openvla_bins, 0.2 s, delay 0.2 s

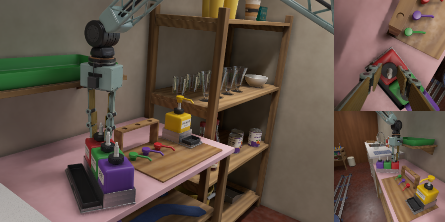R -233 73 1147, -8 95 29, 93 17 -32, 45. Base. Camera 580, 7 -95 -29

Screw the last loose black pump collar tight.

127 128 128 124 187 146 51 128 128 128
